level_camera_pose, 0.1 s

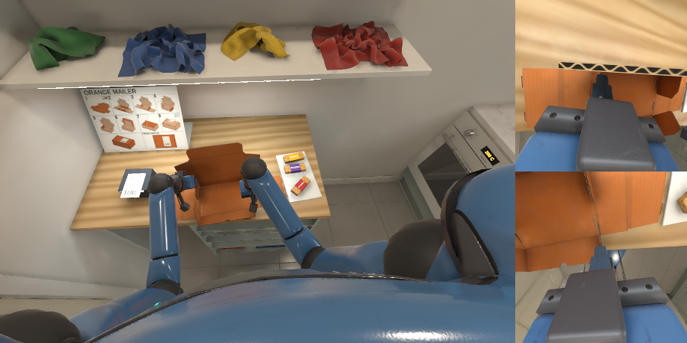R -14 748 341, -1 100 4, 98 0 17, 0. L -265 770 421, 17 85 50, 97 -22 6, 0. Base. Camera 854, 0 85 53, 100 0 0
R496687335499600504598500517000 L434692355517585550597478506000 B500500500

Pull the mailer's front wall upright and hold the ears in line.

R496690339500600500599500517000 L434694355517586549597477506000
